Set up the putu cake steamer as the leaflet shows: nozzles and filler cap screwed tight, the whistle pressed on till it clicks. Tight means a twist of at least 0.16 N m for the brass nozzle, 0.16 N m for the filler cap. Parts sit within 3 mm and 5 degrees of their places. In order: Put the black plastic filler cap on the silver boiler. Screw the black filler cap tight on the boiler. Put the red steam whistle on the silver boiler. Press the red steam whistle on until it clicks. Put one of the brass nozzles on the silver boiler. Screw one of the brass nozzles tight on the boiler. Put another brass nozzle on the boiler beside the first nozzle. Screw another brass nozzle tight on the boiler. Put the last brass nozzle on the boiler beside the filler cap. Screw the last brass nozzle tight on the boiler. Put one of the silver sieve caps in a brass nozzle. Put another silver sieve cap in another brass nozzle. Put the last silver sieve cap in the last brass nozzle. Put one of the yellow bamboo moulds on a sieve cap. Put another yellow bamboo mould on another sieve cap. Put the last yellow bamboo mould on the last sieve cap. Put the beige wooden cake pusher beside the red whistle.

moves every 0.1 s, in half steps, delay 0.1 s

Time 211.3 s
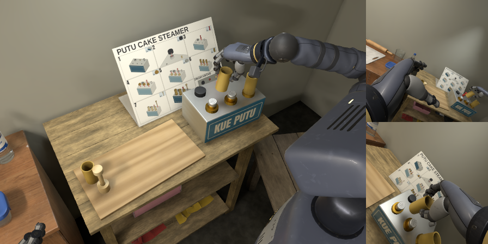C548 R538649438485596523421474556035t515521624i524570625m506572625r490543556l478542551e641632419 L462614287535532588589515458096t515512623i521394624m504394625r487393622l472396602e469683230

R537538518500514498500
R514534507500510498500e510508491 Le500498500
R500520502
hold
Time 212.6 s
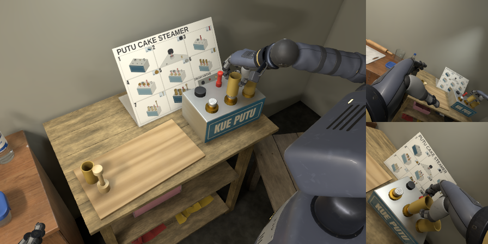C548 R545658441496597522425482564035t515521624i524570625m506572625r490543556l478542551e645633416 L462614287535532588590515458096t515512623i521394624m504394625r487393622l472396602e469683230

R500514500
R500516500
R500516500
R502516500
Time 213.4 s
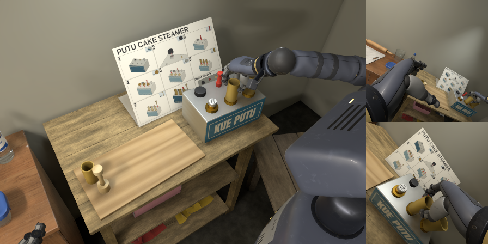C548 R545665441496597522425482564035t515521624i524570625m506572625r490543556l478542551e646633415 L462614287535532588590515458096t515512623i521394624m504394625r487393622l472396602e469683230

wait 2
R500500500t501508499i500497500m499495499
Rt500503500i500499500m500498500
Rt500499500i500501500m500501500
Rt500498500i500502500m501502500
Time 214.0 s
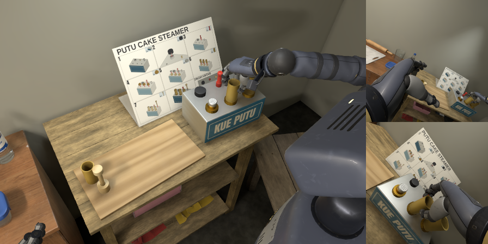C548 R545665441496597522425482564036t514520624i524570625m506572626r490543556l478542551e646633415 L462614287535532588590515458096t515512623i521394624m504394625r487393622l472396602e469683230

Rt500497500i500503500m500503500
Rt500496500i500504500m500504500
Rt500494500i500508500m500507500r500498503l501498502
Rt501495500r500497504l501497503
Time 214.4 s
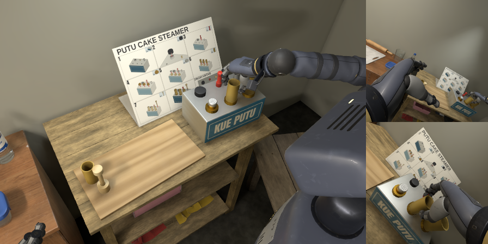C548 R545665441496597522425482564043t514517624i524574625m506576626r490543556l478542551e646633415 L462614287535532588590515458096t515512623i521394624m504394625r487393622l472396602e469683230

Ri500505500r500499505l500499504
Rr500499503l500499503
R500496500r500500502
R500480500r500500502l500500502
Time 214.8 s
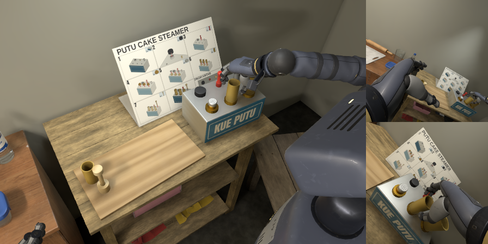C548 R545665441496597522425482564053t515513624i524580625m507581626r490541561l478539555e646633415 L462614287535532588590515458096t515512623i521394624m504394625r487393622l472396602e469683230

R498462499t500499500i500501500m500501500r500500502l500500502
R481454488500496502500r500500502
R459456475499494504500i500501500r500500502l501500502
R433478463499486506500r500500502
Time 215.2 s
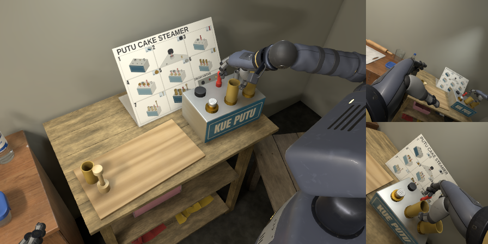C548 R542657439494597522424481562054t515512624i524581625m507582626r490541563l478539557e644633417 L462614287535532588590516458096t515512623i521394624m504394625r487393622l472396602e469683231

R416504452502478508500r500500502l501500502
R412516449502474510500
R414520449500470510500
R415522448500470508500e440496525
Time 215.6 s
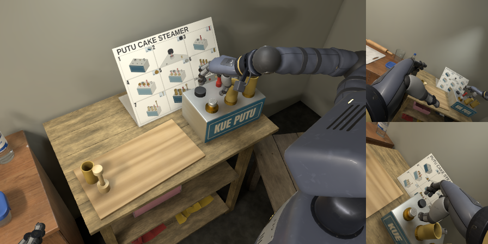C548 R524657429485597521416476548055t515512624i524581625m507582626r490541565l479539560e631631425 L462614287535532588590515458096t515512623i521394624m504394625r487393622l472396602e469683230

R414522449502470508500
R412520449503470505500
R411524447502470501500
R412522449502472501500
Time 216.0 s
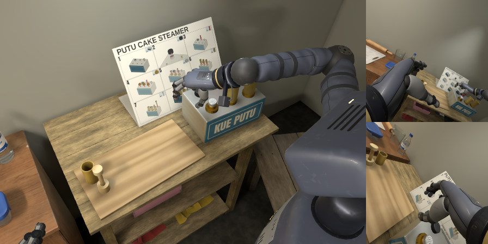C548 R504662417477596518408472528055t515512624i524581625m507582626r490541566l479539560e615631431 L462614287535532588590515458096t515512623i521394624m504394625r487393622l472396602e469683230

R414522449502472501500
R414520449503472503500e413508507
R414522449503472503500e416506502
R412522449503470503500e415506496
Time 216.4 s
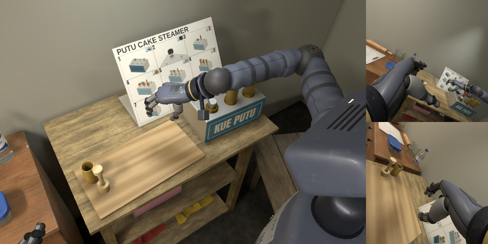C548 R484667406472595514404471506055t515512624i524581625m507582626r490541566l479539560e595633434 L462614287535532588590515458096t515512623i521394624m504394625r487393622l472396602e469683230

R412522449504470501500
R414520451504472501500
R414520451505472503500
R412522449505472503500
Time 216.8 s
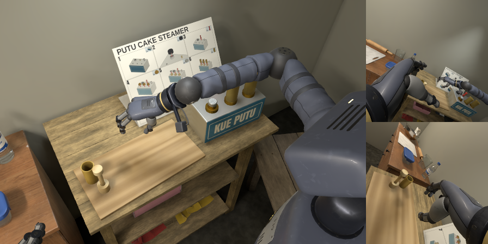C548 R465672394469594511406471484055t515512624i524581625m507582626r490541566l479539560e576635432 L462614287535532588590515458096t515512623i521394624m504394625r487393622l472396602e469683230

R412522449505472503500e412498468
R412522451507472502500e412498462
R414522453507472502500e415502457
R424526457505474503500
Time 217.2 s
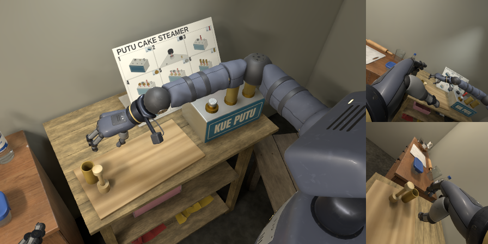C548 R445677383466594508412471463055t515512624i524581625m507582626r490541566l479539560e556635425 L462614287535532588590515458096t515512623i521394624m504394625r487393622l472396602e469683230

R436524464505476505500
R457522475505482503500
R474520488503490503500
R488512495
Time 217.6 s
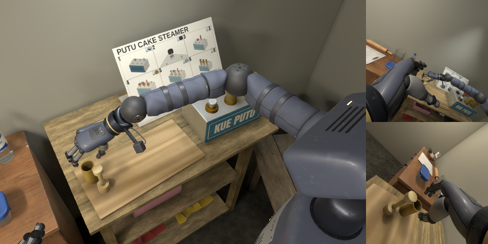C548 R432683375464593506419472448055t515512624i524581625m507582626r490541566l479539560e543638416 L461614287535532588590515458096t515512623i521394624m504394625r487393622l472396602e469683230

R498504499500498500500
hold
hold
R500512502
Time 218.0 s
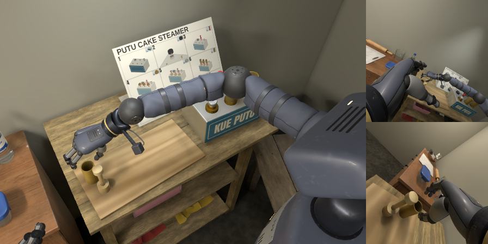C548 R431684375463593505420471447055t515512624i524581625m507582626r490541566l479539560e541640415 L462614287535532588590515458096t515512623i521394624m504394625r487393622l472396602e469683230

R500524502
R502532501
R502536500
R500536500
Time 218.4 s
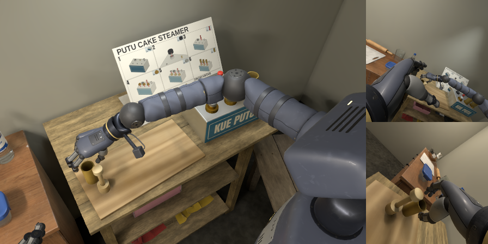C548 R431689375463593505420471447055t515512624i524581625m507582626r490541566l479539560e542642415 L462614287535532588590515458096t515512623i521394624m504394625r487393622l472396602e469683230

R500528500500500502500t500504500i500496500m500495500e497506497
R500522500t500505500i500495500e500502498
R500512500t500505500i500495500m500495500e500506498
R502508500t500504500i500495500m500494500
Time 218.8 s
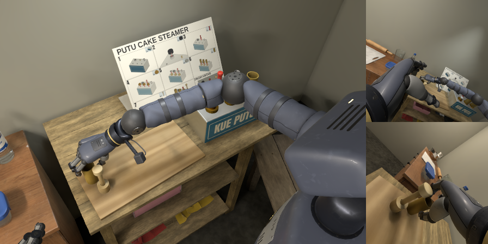C548 R431695375462593506420471447047t515515624i524578625m507578626r490541566l479539560e541644414 L462614287535532588590515458096t515512623i521394624m504394625r487393622l472396602e469683231

Rt500504500i500495500m500495500
Rt500504500i500495500m500494500
Rt500504500i500495500m500494500
Rt500499500i500495500m500499500
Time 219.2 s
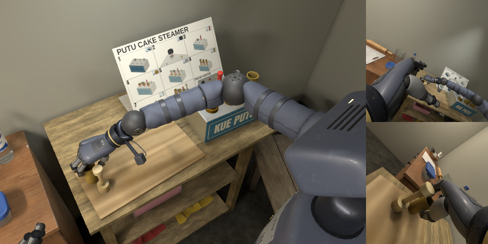C548 R431696375462592505421471447038t515519625i524572625m507572626r490541566l479539560e541645414 L462614287535532588590515458096t515512623i521394624m504394625r487393622l472396602e469683231

Rt500501500i500499500m500498499
R500498502t500506499i499499500m500497499l500500499
R507484504t501511498i499498499m500495498r500500497l500500497
R519468510500502500500t501509499m500496499
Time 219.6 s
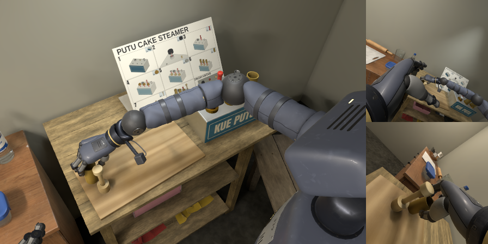C548 R432695375463593506420471447037t515519624i524571626m507571626r490541566l479539559e542645414 L462614287535532588590515458096t515512623i521394624m504394625r487393622l472396602e469683231

R543456523500506498500t500508499i500496499m500495499r500500497
R565452538499512496500t500508499r500500497l501501498
R579454547497516497500t500509499l501501498
R586456549497518497500t500510498i499496499r500500497l501501498
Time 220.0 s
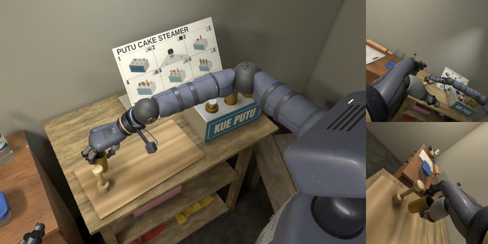C548 R442686382464593508417472452036t515520624i524570625m507570626r490541561l479540556e550640421 L462614287535532588590515458096t515512623i521394624m504394625r487393622l472396602e469683231

R586458549497518497500t500511498i499495499m499495498r500500497l500500498e586476541
R586460549497518497500l500500498e587472535
R588462549497518497500r500501497l500500498
R588464549497518497500l500501498
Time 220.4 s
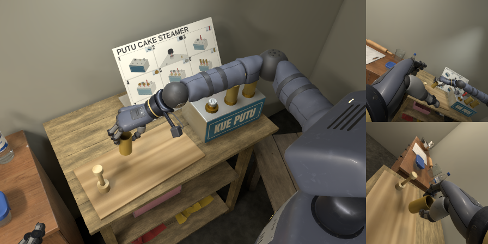C548 R462677393467594510410472465035t515520624i524570625m506570625r490541559l479540553e569635430 L462614287535532588590515458096t515512623i521394624m504394625r487393622l472396602e470683231

R586462549499520496500
R586462549499520496500
R586462549499518496500r499501499l500501499
R586462549499518496500
